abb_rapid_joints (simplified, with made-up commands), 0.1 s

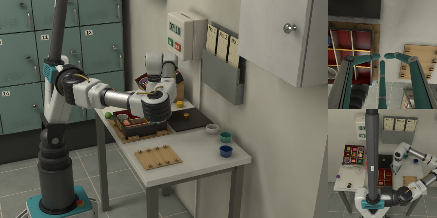R joints 107 62 -84 123 -84 98 1, 439 -208 88, 2 -1 -100, -50 -87 0, 13, tips 0 -13 199, 11 6 200, -11 7 200. Torso joints 190. Base. Camera -357 -1931 1047, 40 81 -43, 90 -44 0
MoveAbsJ [106.9,61.9,-83.5,122.6,-83.8,97.8,0.9], v10, fine, tool0;
g_MoveTo 13.0;
Set_thumb [0.0,-13.1,199.5];
Set_index [11.3,6.4,199.6];
Set_middle [-10.7,6.7,199.7];
Set_torso [190.4];
Set_base [0.0,0.0,0.0];

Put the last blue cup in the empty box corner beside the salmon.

MoveAbsJ [105.8,69.9,-82.3,117.4,-85.3,99.3,-21.5], v400, fine, tool0;
g_MoveTo 12.9;
Set_thumb [0.0,-12.6,200.2];
Set_index [11.3,6.5,199.6];
Set_middle [-10.5,6.7,199.7];
